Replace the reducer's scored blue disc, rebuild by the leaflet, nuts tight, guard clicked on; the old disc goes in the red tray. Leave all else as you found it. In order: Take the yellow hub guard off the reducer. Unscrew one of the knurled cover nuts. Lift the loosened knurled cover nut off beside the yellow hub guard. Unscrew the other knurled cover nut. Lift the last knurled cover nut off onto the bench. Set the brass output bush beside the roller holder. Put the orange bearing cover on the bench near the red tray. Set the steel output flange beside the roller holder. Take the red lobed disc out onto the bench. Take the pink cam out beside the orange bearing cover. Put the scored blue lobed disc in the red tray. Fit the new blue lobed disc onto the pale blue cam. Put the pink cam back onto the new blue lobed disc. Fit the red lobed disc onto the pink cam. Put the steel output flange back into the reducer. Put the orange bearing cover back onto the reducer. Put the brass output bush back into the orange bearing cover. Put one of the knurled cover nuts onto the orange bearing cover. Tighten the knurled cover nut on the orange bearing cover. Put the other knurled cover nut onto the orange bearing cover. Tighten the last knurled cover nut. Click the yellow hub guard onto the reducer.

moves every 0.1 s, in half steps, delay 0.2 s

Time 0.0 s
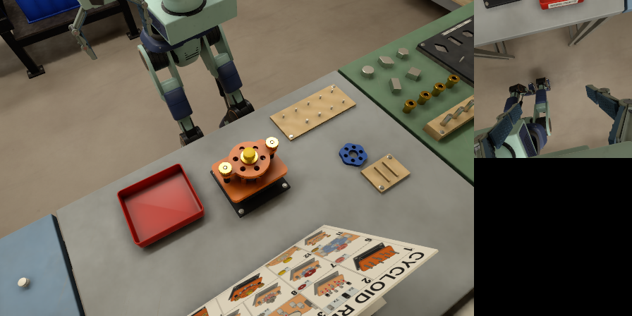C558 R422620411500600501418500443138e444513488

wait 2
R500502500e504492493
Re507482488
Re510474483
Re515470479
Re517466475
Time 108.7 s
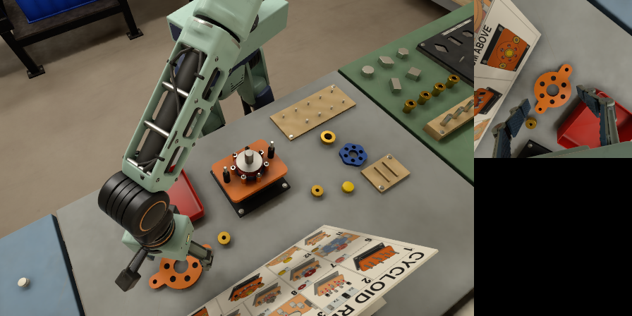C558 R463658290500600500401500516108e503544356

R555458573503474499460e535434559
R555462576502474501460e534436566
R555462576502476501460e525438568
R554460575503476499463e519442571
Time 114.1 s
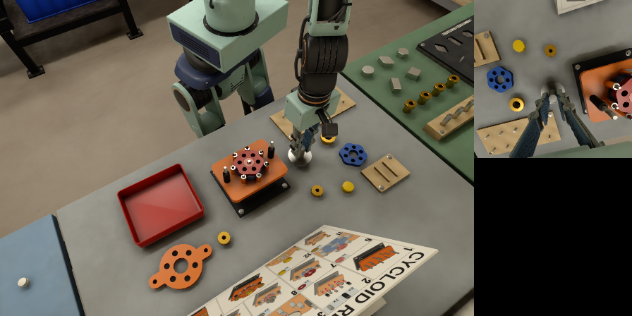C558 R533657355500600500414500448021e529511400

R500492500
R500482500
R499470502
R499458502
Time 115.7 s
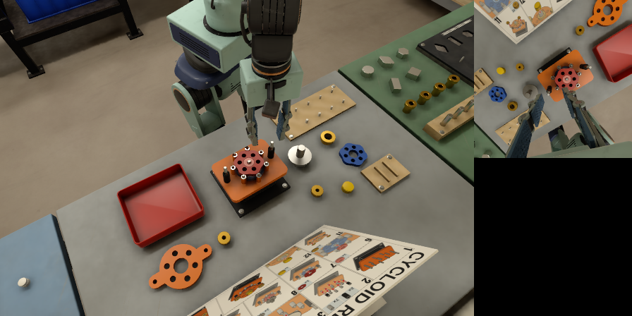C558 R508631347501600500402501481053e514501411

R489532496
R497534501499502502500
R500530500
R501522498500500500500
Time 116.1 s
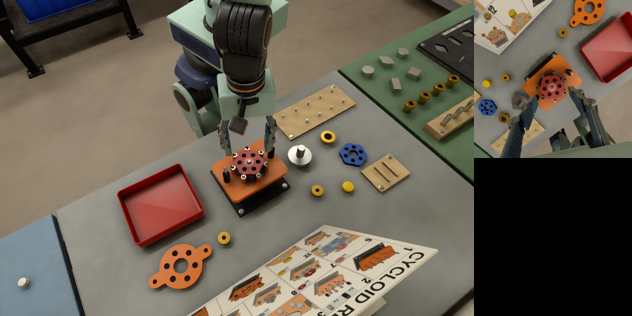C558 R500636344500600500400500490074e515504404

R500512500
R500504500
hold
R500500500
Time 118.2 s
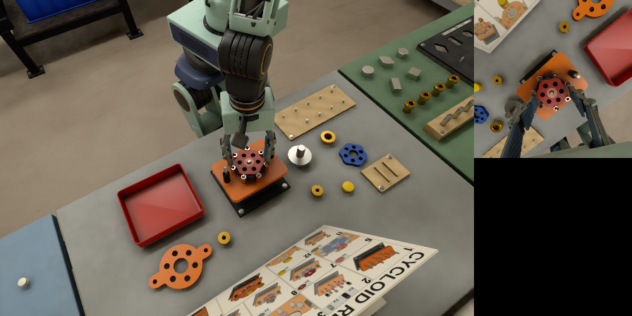C558 R500646344500600500400500490074e517508396

R500500500500500500460
R498502499500500500460
R498502499500500500460
R500504500500500500490
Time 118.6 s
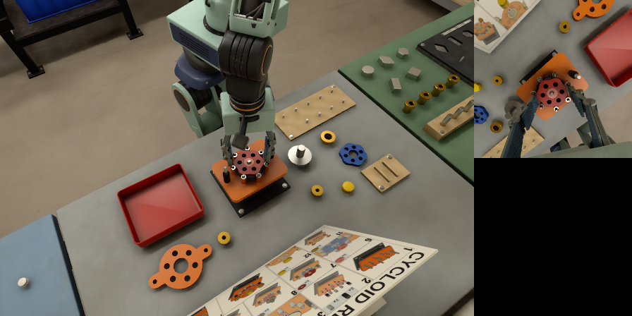C558 R500647343500600500400500490071e518508396

R499504502500500500490
R499504502500500500490
hold
hold
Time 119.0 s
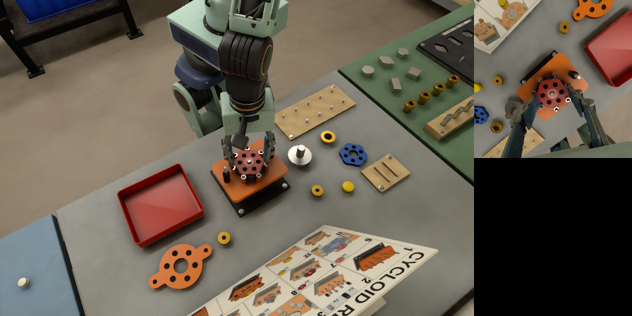C558 R500647343500600500400500491069e517508396

hold
R499496502
R499490502
R499484502
R498480499
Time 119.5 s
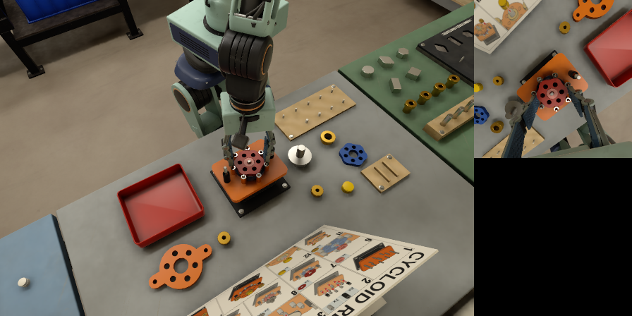C558 R500646343500600500400500490069e517508396

R499482497
R502488497
R501486498
R500484500
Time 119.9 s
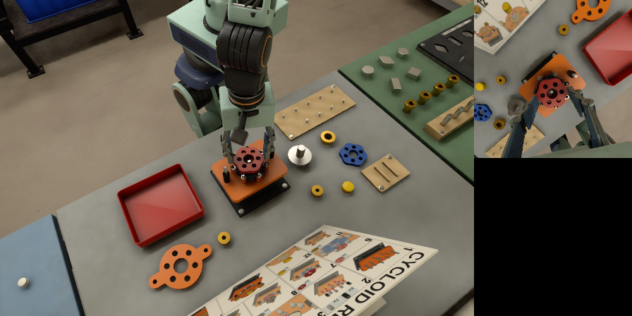C558 R500643343500600500400500491069e517506399

R500490500
hold
hold
hold
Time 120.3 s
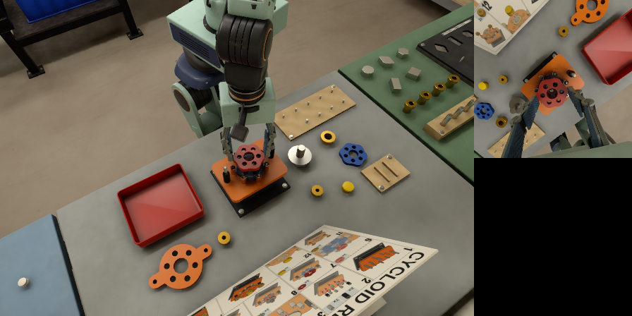C558 R500640343500600500400500490069e516505401

R500488500
R500474500
R497458501
R494454506
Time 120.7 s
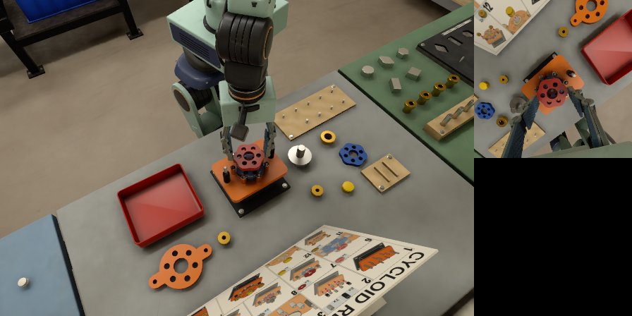C558 R500638343500600500400500490069e516505401

R481472517
R466500527
R447522539
R434534550e482498494
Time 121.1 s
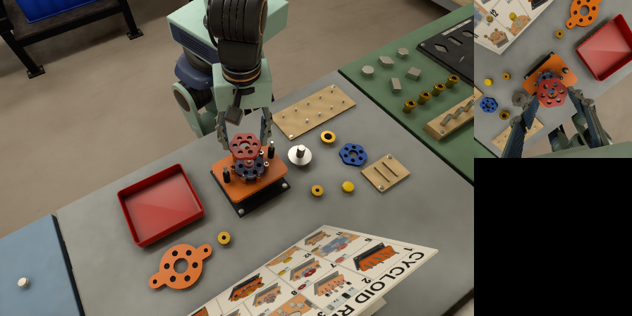C558 R497631345500600499400500490069e512501408

R429544554
R431554550
R439566546
R451576536501500503500
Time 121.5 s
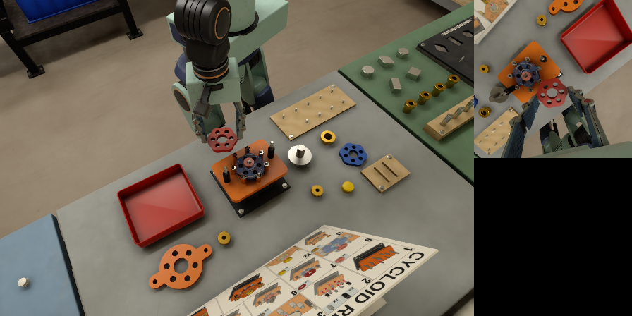C558 R483640356501600500400501490069e507500407

R466582527
R479580516
R489562507
R496540502
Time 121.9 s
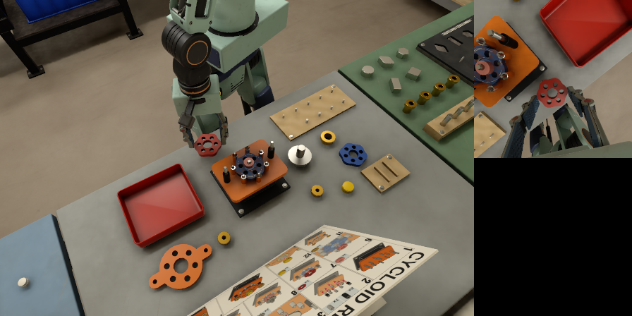C558 R474657363500600500400500490069e501506392

R500522500
R500514500
R500508500
R500504500
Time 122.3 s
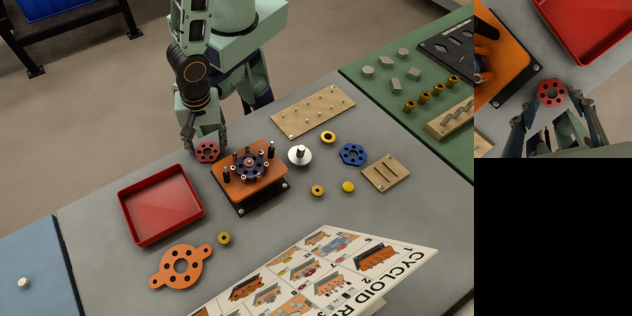C558 R473666364500600500400500490069e494511383

hold
hold
R500504500500500500512
hold
hold
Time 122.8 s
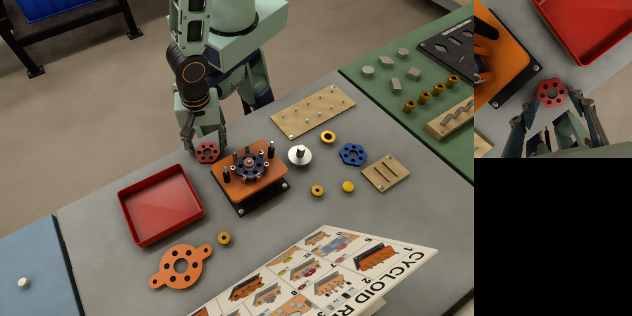C558 R473666364500600500400500490069e493512382

hold
R500494500
R500484500
R503470499500498500500
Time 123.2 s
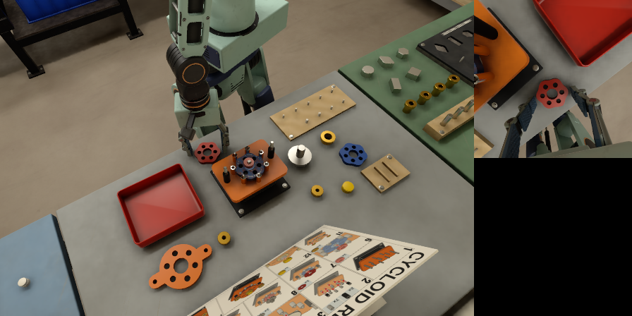C558 R473666364500600500400500490082e492512382

R504456498500492500500
R511440493502486501500
R521424484502482501500
R537418473500478500460
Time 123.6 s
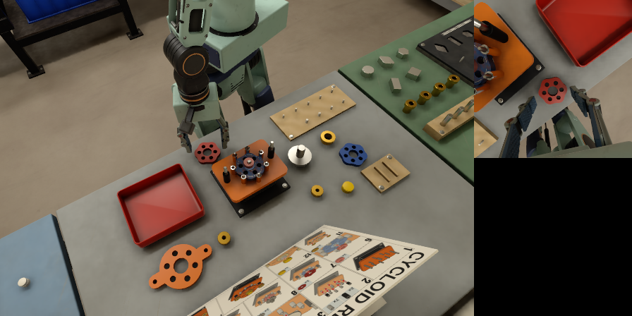C558 R473660364500600499401500487082e497508388

R553428461500476500460
R565444448502474501460
R573462443502476501466e535502511
R574474441500478500500
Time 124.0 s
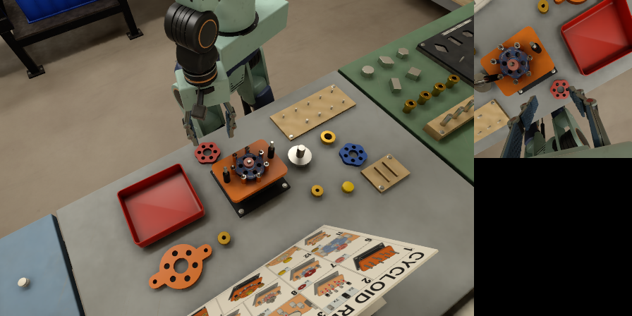C558 R480643358500600499404500472069e504501404

R568484447500480500500
R551502460500484500500
R531526474499484497500
R515538486499488497500
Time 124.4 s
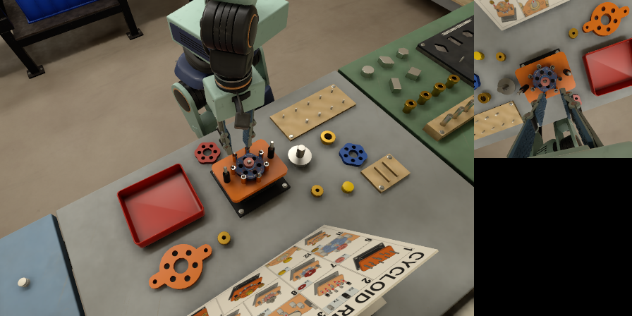C558 R496637346499600500410499456035e511502404

R505534496
R501526498
R500518500
R500512500500500500465
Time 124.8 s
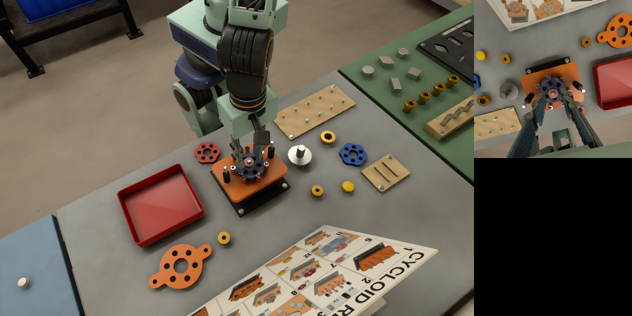C558 R500643342500600501414500449035e514506397

R499506502
hold
hold
hold
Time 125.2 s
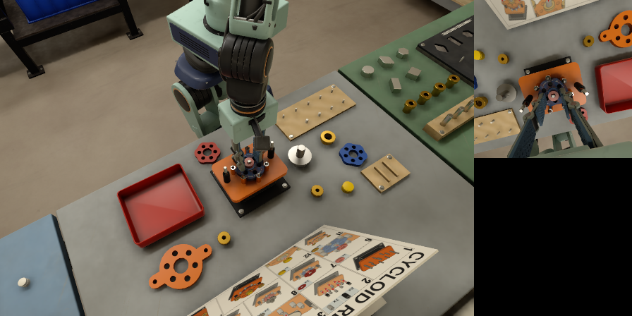C558 R500646342500600500414500449029e515507395

hold
hold
R502490501
R502478501
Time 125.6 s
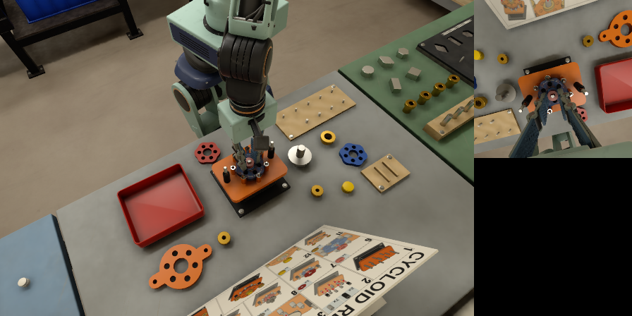C558 R500646342500600500414500449023e515507395

R500464500
R499456497
R491446488
R479442476
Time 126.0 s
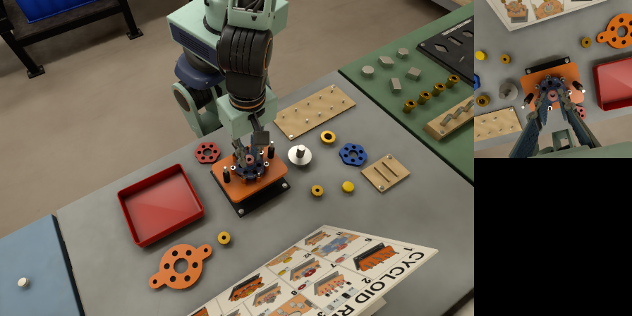C558 R500642342500600500414500449023e514505398

R463462456
R450486439
R443512427e506534434
R443530427497500501500
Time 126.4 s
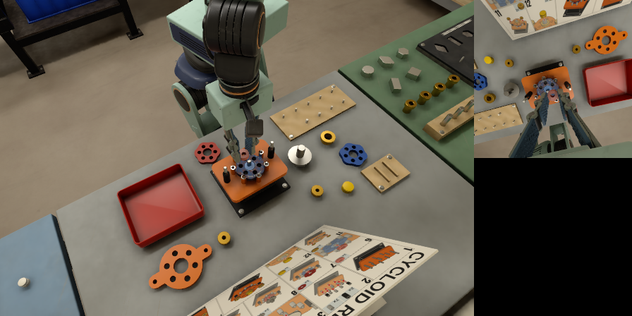C558 R496631337500600500414500449023e510503401

R448548435
R452562440
R461578452
R473588463
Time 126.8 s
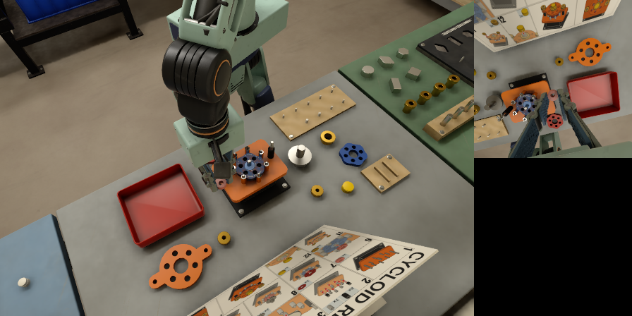C558 R484637321500600501414501449023e510512385

R483588478
R491580488
R497558494
R498538499499500502500
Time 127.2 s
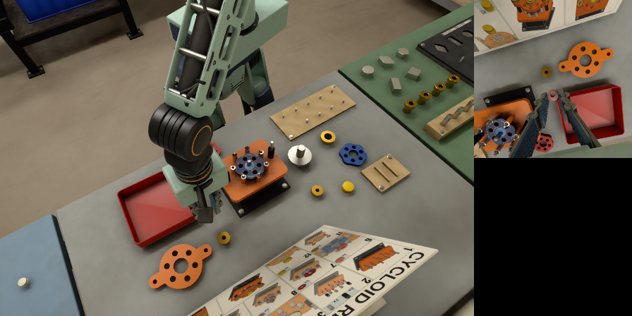C558 R477655313500600501414501449023e507525370

R502524501
R502516501
R500508500
hold
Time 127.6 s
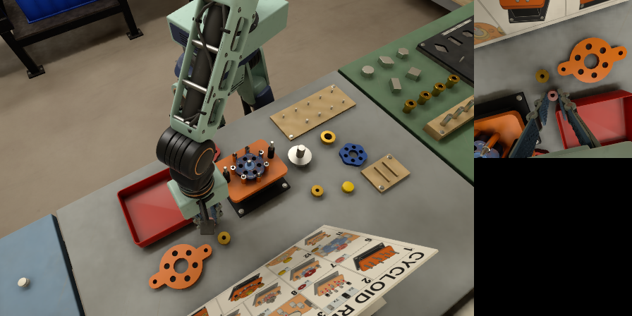C558 R477665312500600500414500449023e506530365

hold
R500500500500500500512
hold
hold
hold
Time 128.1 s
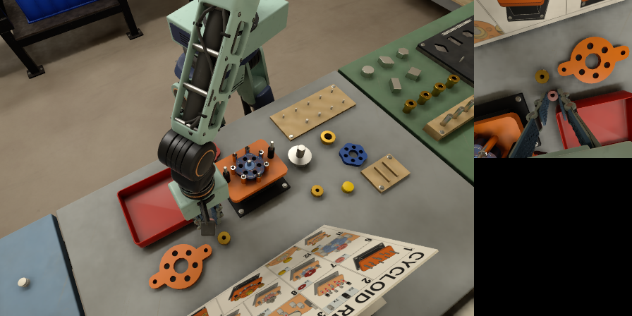C558 R477666312500600500414500449023e506531365

hold
R500488500
R500474500
R502450504e511472525
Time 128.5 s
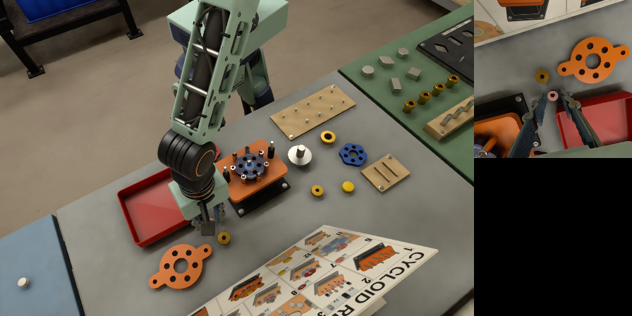C558 R477666312500600500414500449035e506531365

R508428509e516460540
R520416521e517448554
R530414531500500500539e518444564
R542424543
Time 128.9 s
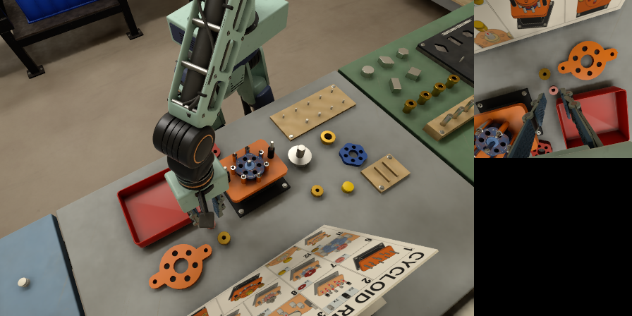C558 R478655313500600500414500449035e508524370

R551436555
R559450562503500499500
R562460564
R559470562
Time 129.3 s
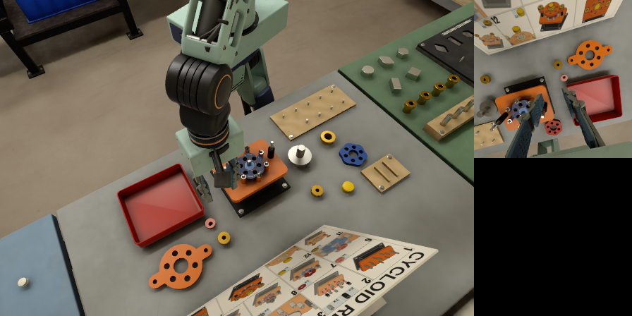C558 R486638322500600499414499449053e511512387

R553482556
R537510540
R522536522
R511542509
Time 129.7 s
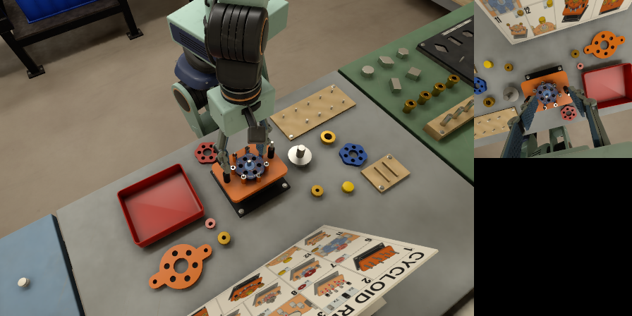C558 R499631336500600499414499449074e512503402

R503538502
R500528500
R498518499
R500508500
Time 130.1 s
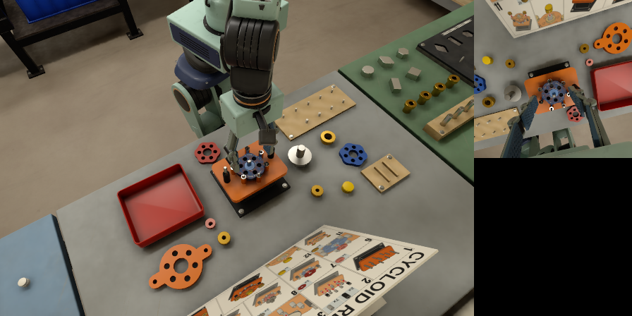C558 R502639339500600500414500449074e515506399

hold
hold
hold
hold
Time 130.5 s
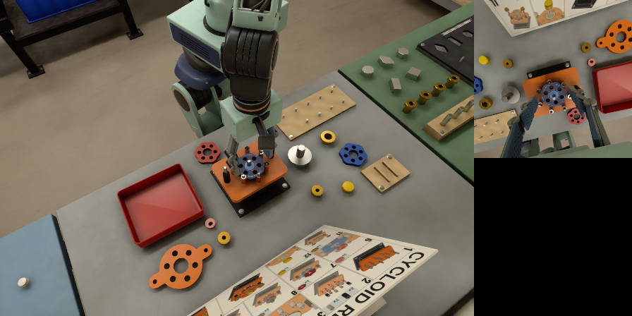C558 R502642339500600500414500449074e515507397

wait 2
R500506500
R500512500
R500516500
R499516502
R500514500e508508491
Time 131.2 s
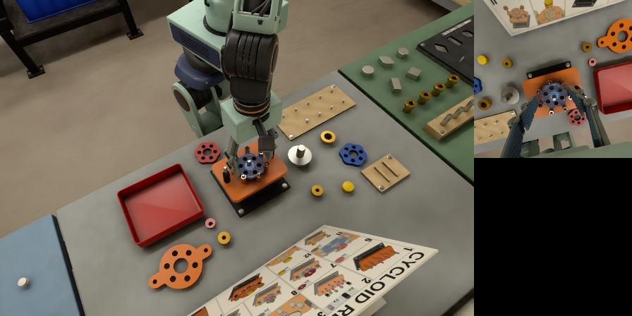C558 R502643339500600500414500449074e515507396

R500512500e509506492
hold
hold
hold
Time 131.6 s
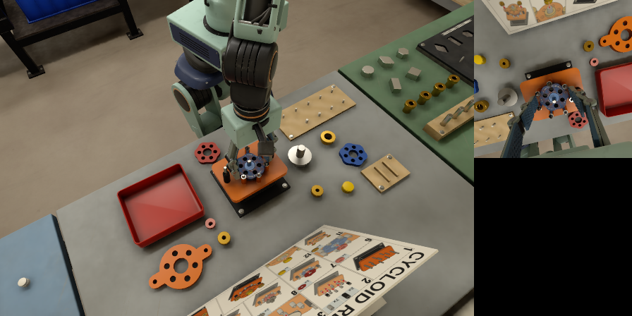C558 R502646339500600500414500449074e517509394

hold
R500506500
R500512500
R500514500
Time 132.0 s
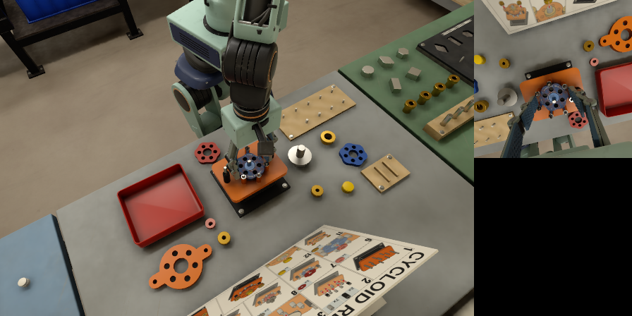C558 R502646339500600500414500449074e517509394

R499512502
hold
R500502500500500500460
R500502500500500500460
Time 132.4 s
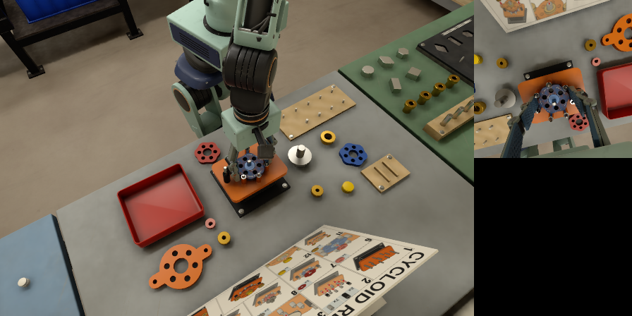C558 R502649339500600500414500449074e517510392

R500502500500500500460
R500502500500500500490
R500502500500500500490
R500502500500500500490
